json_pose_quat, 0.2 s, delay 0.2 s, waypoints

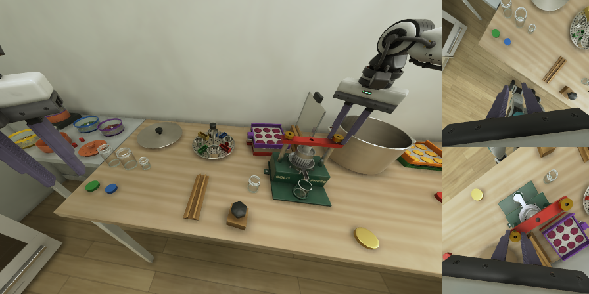R 532 -379 210, 0 0 -100, 76 65 0, 29. L 333 302 277, 0 0 -100, 57 -82 0, 36. Base. Head 0 41. Camera 154 0 501, 75 0 -66, 0 -100 0
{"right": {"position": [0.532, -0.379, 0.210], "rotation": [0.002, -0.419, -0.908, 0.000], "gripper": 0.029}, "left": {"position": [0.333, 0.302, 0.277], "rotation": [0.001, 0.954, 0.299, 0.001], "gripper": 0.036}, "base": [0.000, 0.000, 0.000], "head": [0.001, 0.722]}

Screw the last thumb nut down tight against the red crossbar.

{"right": {"position": [0.532, -0.380, 0.210], "rotation": [0.002, -0.754, -0.657, -0.001], "gripper": 0.020}, "left": {"rotation": [0.000, 0.954, 0.299, 0.001]}, "head": [-0.004, 0.722]}
